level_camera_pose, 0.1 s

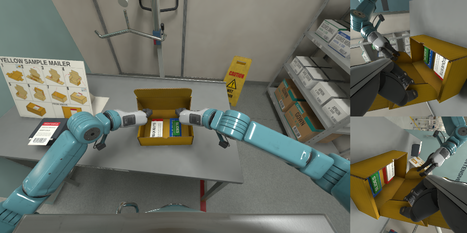R 50 433 360, -1 57 82, -100 0 -1, 5, tips 15 32 124, 21 45 124, 4 59 123. L -136 434 356, -1 58 82, -100 0 -2, 4, tips 16 -32 123, 23 -45 124, 4 -57 123. Base. Head 0 52. Camera 1452, 0 79 62, 100 0 0
R513608340499557582400500499005t500500500i500500500m500500500 L466608339499558582400500498004t500500500i500500500m500500500 B500500500 E500500

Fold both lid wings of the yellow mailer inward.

R513614337499555584400500499000t500513496i498489495 L466614336499555584400500499000t501486496i496510495m500499500
